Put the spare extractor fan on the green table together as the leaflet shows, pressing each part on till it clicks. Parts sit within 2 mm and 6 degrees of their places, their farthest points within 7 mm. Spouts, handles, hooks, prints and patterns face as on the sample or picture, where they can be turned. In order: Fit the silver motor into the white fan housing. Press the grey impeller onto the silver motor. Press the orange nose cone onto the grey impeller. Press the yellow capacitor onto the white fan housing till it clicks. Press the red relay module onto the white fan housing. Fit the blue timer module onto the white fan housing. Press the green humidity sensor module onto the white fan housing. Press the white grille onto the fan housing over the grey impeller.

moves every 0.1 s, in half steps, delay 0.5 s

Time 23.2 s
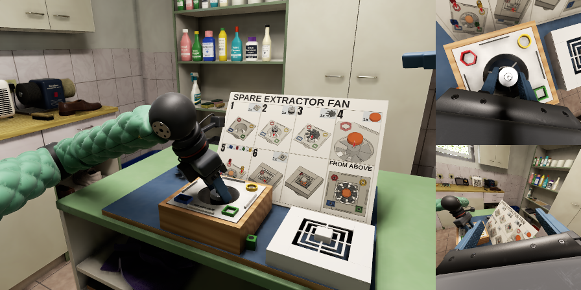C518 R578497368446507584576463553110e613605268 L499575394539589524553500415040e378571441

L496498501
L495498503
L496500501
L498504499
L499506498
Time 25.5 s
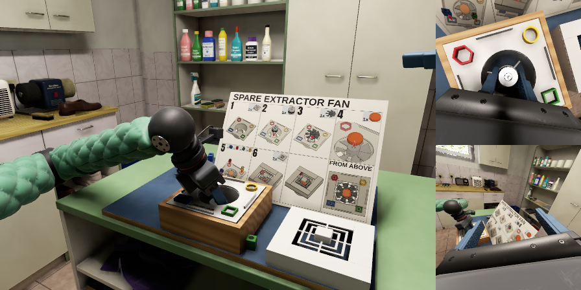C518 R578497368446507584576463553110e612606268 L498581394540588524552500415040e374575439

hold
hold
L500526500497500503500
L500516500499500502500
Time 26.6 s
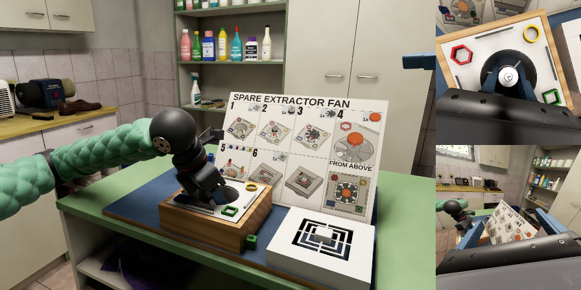C518 R578497368446507584577463553110e612606269 L498582394539589524552500415040e375576439

hold
hold
hold
L499498498
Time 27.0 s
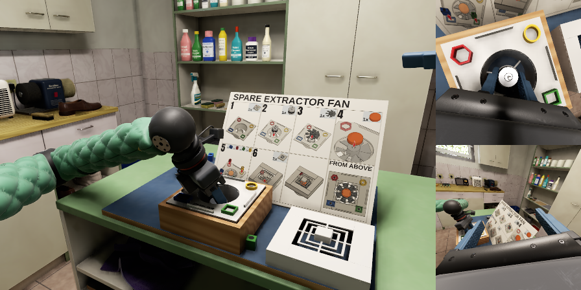C518 R578497368446507584576463553110e613605269 L499582394540588524552500415040e375576440

L499502498
L499502498
hold
L496498499
hold
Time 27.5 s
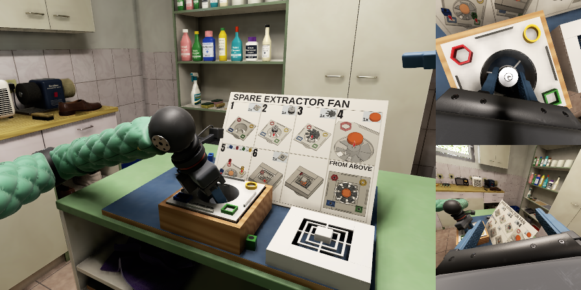C518 R578497368446507584576463553110e612605268 L498581394540588524552500415040e374575440

hold
L498498499500500500510
hold
hold
hold
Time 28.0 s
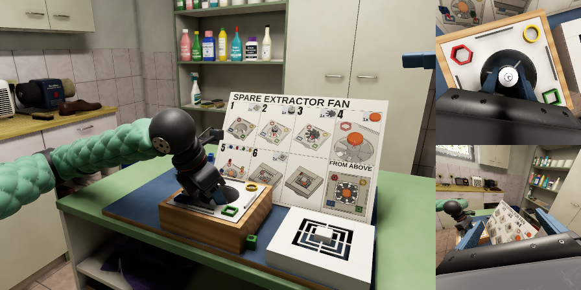C518 R578497368446507584576463553110e612605268 L498582394540588524552500415040e374575439

hold
L499498498
hold
hold
hold
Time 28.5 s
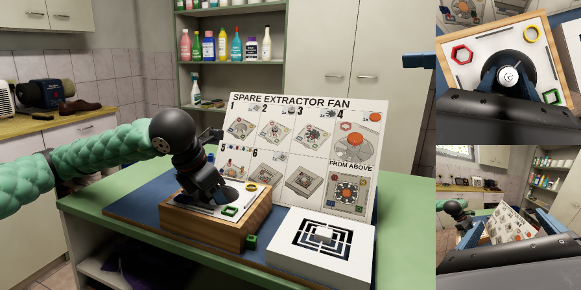C518 R578497368446507584576463553110e612605268 L498582394540589524552500415050e374575439

hold
L498498499
hold
L496500499
hold
L498498499
hold
L498488499
L498474499
L499456498
L499442498
L495442509
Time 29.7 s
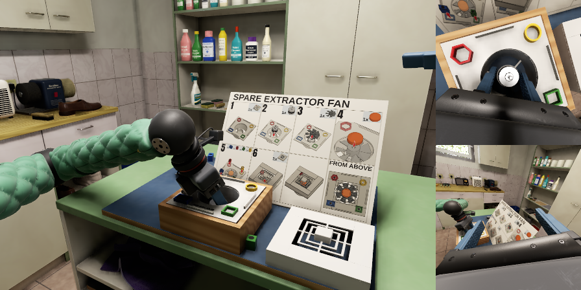C518 R578497368446507584576463553110e612605268 L498583394540589524552500414050e374576439

L488456526500496500500
L479470548501492498500
L470480572501488498500
L463490589501486498500e425496486
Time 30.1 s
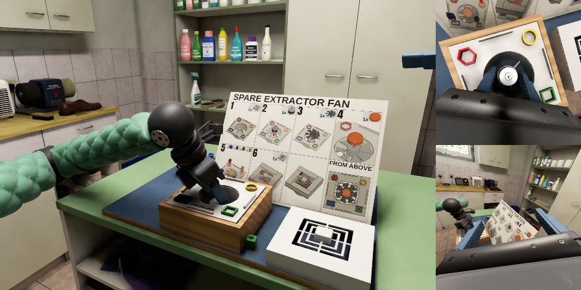C518 R578497368446507584576463553110e612605268 L498578394540589524552500415050e375573440

L459494594502482499500e427496485
L459498594502480499500e436498483
L461502597502478499500
L460506599502478499500
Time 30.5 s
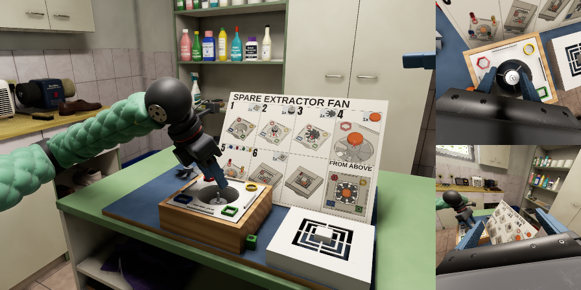C518 R578497368446507584576463553110e612605268 L496568400539588525554500416050e372568440

L461512595502480499500
L464516594501480498500
L467518584502484499500
L471524571502488501500
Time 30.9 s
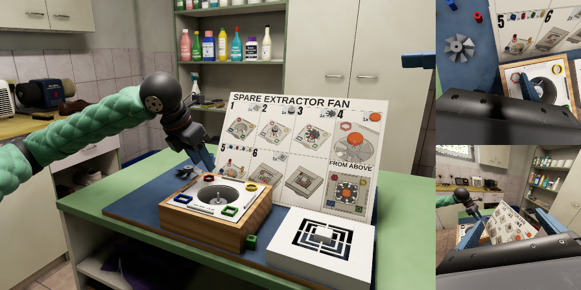C518 R578497368446507584576463553110e613606269 L488567421537588531565500424050e356566437

L478528552502490501500
L486526531
L494522513501496498500
L499512502
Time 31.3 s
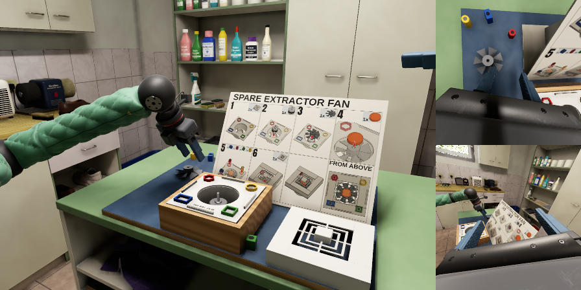C518 R578497368446507584576463553110e613606269 L479570443532587537576499435050e345567433

hold
hold
hold
hold
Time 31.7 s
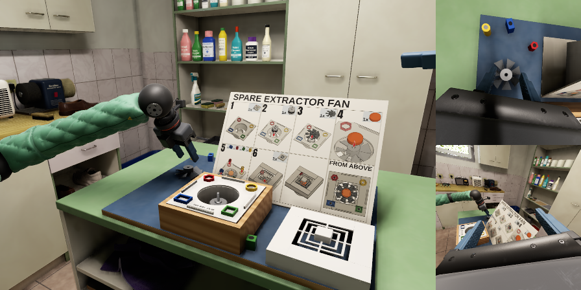C518 R577497368446507584576463553110e613606269 L475576455530587540580500440050e339568430

hold
L501496496
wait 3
L499508496
L502518494
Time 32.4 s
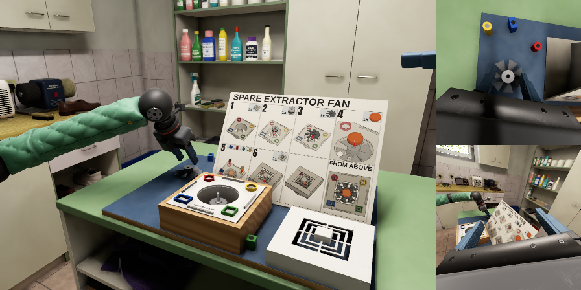C518 R577497368446507584576463553110e613606269 L474578456530587540581499441050e338569429

L501520496501500502500
L501516498e506506502
Le506502502
hold
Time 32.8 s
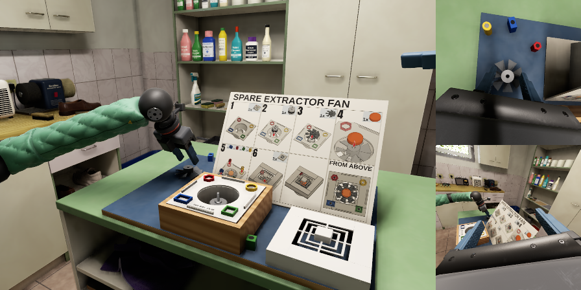C518 R578497368446507584576463553110e613606269 L474579456530587540581499441050e338569429

hold
hold
L501498498500500500460
L499498498500500500460
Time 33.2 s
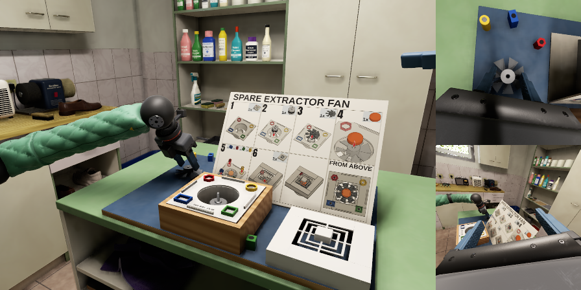C518 R578497369446507584576463553110e612605268 L475583455529587540581500441050e338570429

L499496498500500500460
L501496498500500500460
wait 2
L499496496
hold
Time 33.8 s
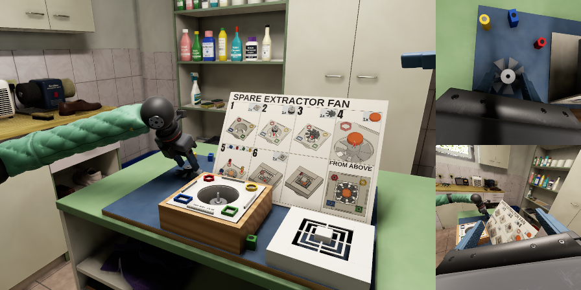C518 R578497368446507584576463553110e612605268 L474584455529587540581500441041e337570429

hold
hold
hold
hold
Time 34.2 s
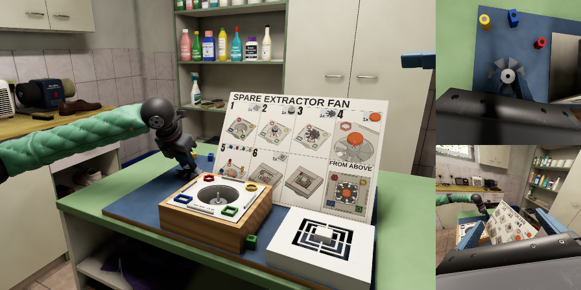C518 R578497368446507584576463553110e612605268 L475584455529587540581500441029e338570429

L501480498500502500500
L499462496
L494446477500504500500
L493438454501508498500
L499442427500510500500
L508452411500512500500
L518458399500516500500e535490517
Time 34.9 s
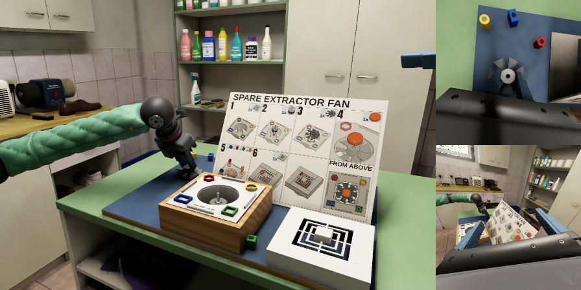C518 R577497368446507584576463553110e612605268 L474583455529587540581500441029e338569429

L524468399499516502500e544490521
L531474396499518502500
L537478398500518500500
L542484400500516500500
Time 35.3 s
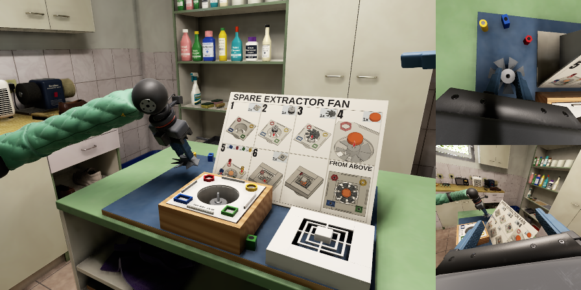C518 R577497368446507584576463553110e612605268 L474571446531587538578500437029e338566430

L548488402498516499500
L552494411498514499500
L554498418500512500500
L549506440500508500500
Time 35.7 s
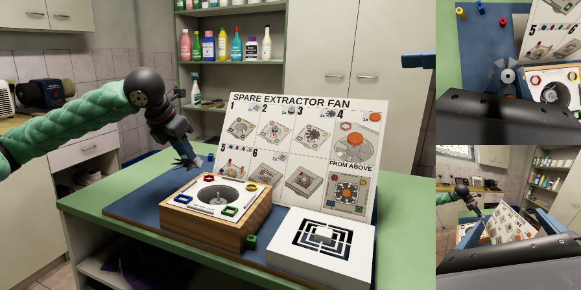C518 R578497368446507584576463553110e612606268 L479564424535587535569501428029e347563434

L542512456500506500500
L523514478
L507514492e506510500
L499510498
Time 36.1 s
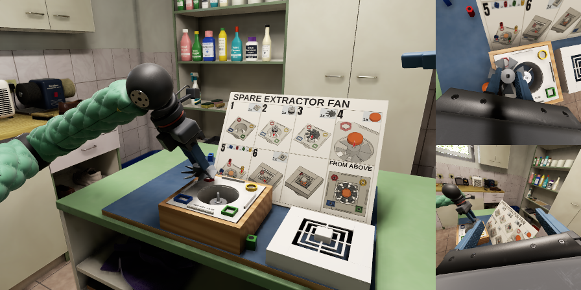C518 R578497368446507584576463553110e612606268 L489562404539587530560500420029e365564440

hold
hold
hold
L498498499
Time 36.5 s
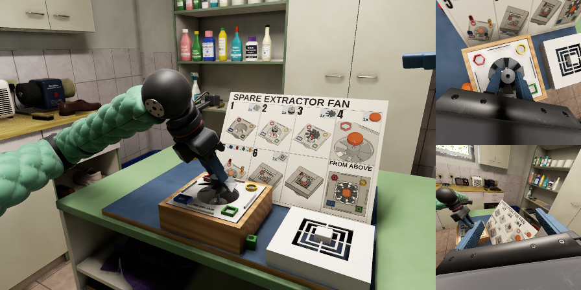C518 R578497368446507584576463553110e612605269 L498564394540587529557501418029e380565442

hold
hold
hold
hold
L498498499
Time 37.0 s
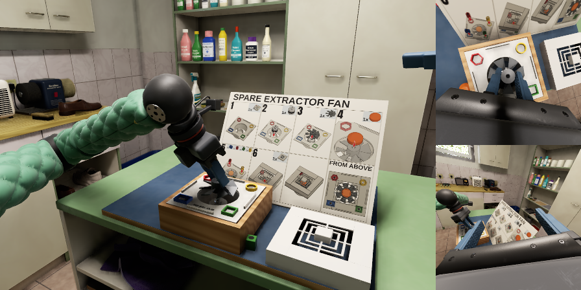C518 R578497368446507584576463553110e612605268 L498566394541587528557501418029e380566442

L496498501
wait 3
L498500499
L498504499500502500500
L498508499
L498510499
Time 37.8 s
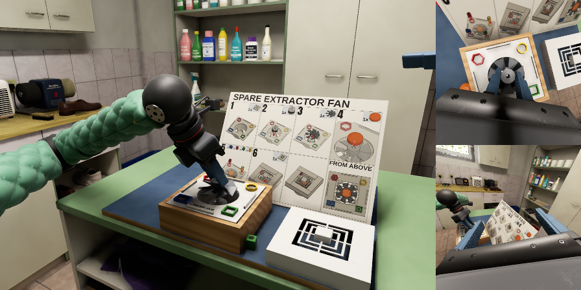C518 R578497368446507584576463553110e612606268 L498566394541587529557501418029e379566442

L499512498
L499514498
L498520499
L498514499
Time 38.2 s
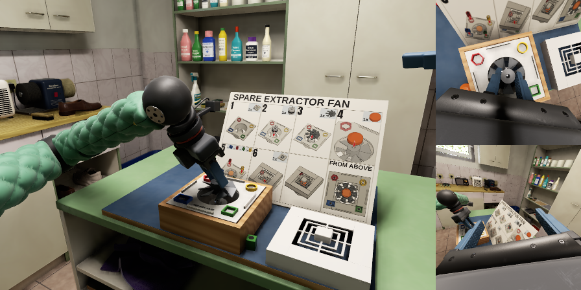C518 R578497368446507584576463553110e612606268 L498567394541587528556501417029e379566442

L498508499
R497496497 L498506499
hold
hold
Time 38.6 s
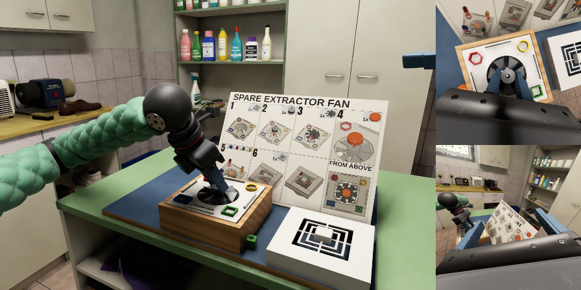C518 R578497368446507584576463553110e612606268 L498570394541587528556501417029e378568441

hold
L498508499498500501500
L498514499
L500522500499500504500
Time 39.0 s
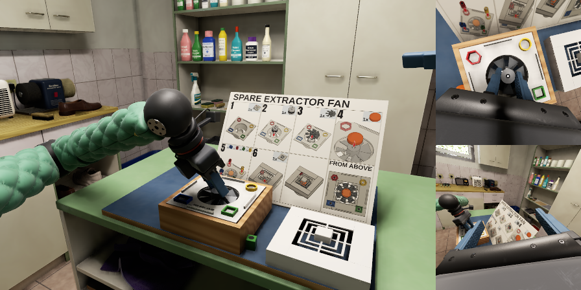C518 R578497368446507584576463553110e612605268 L498572394541587528556500417029e377570441

L500530500496500505500
L500536500
L499540502496500507500
L499538502
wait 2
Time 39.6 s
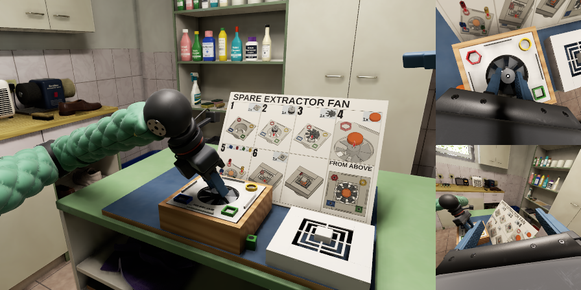C518 R578497368446507584576463553110e612606268 L498572394541587528556501417029e377570441

hold
hold
L499522502498500501500
L500514500500500500500
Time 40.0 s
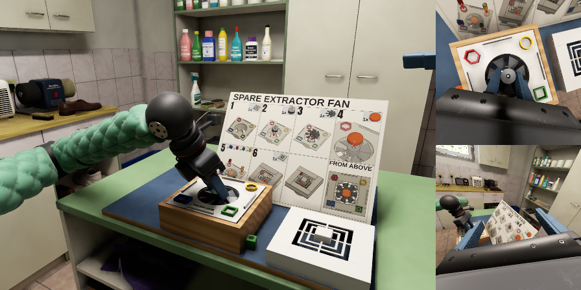C518 R578497368446507584576463553110e612606268 L498574394540588527556500417029e377571441

L498506499
L498498499501498498500
L498494499
L498490499
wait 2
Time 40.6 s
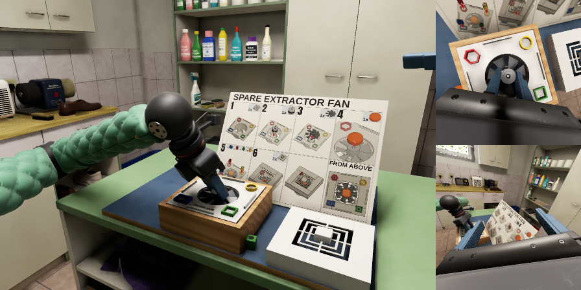C518 R578497368446507584577463553110e612606269 L498574394540587527556500417029e377571441

hold
hold
hold
L496498499
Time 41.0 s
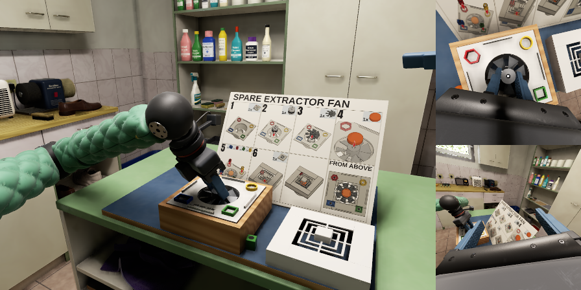C518 R578497368446507584577463553110e613605269 L498574394540587527556500417029e377571441

L496502499
L496502499
L498500499500500500500
hold
hold
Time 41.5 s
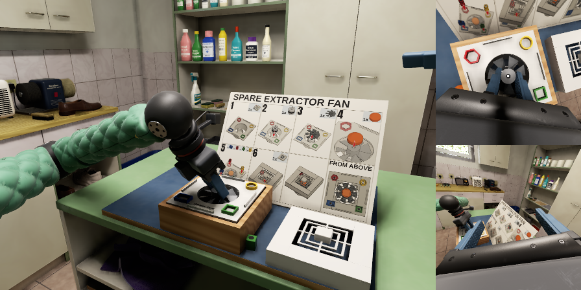C518 R578497368446507584576463553110e613605268 L498573394541587528556500417029e377571441

L498500499500500500526
hold
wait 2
L499500498
hold
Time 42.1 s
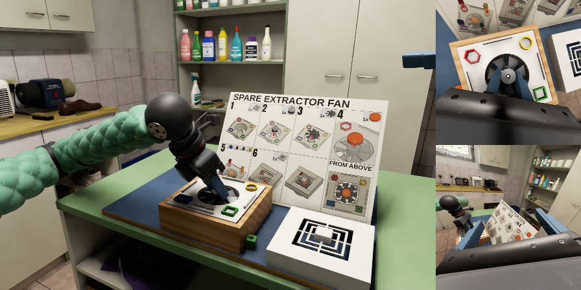C518 R578497368446507584576463553110e612605268 L498574394541587528556500417029e377571441

hold
L499484498
L496470499
L487466502502506501500
L472472508502514501500
L460480515500522500500
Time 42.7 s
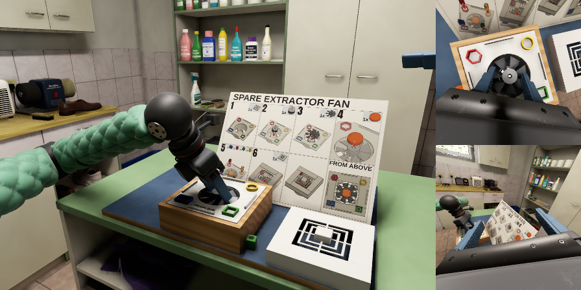C518 R578497368446507584576463553110e612606268 L498574394541587527556500417055e376571441

L453488519498530499500e408500481
L450492521500534500500e403496475
L451494519500534500500
L456498516500534500500
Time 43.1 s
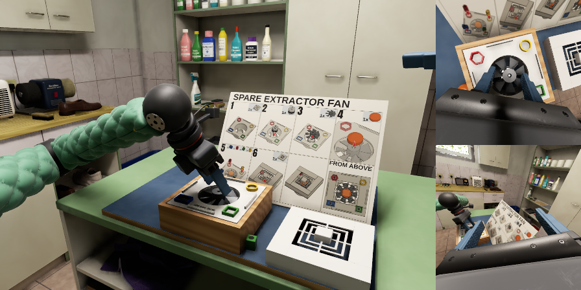C518 R578497368446507584576463553110e612605268 L497569395541587527555500416055e376568441

L458504517500534500500
L458506517500534500500
L456508514500534500500
L459516513499534502500
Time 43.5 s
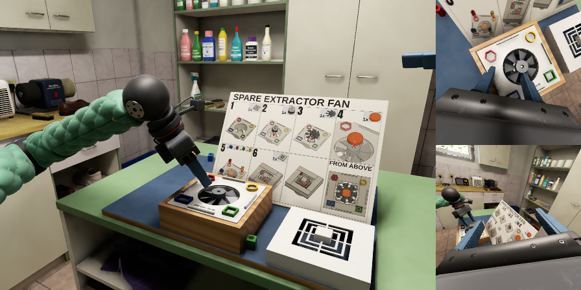C518 R578497368446507584576463553110e613606268 L487567399546587518536501407055e357567437

L463524512499530502500
L475532507500524500500
L487536502500520500500
L494528498499512502500
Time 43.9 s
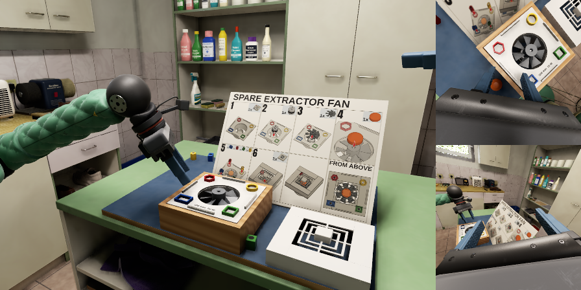C518 R578497368446507584576463553110e612606268 L478568403549587506510501401055e339566430

L499518498
L501508496500502500500
L501502496
hold
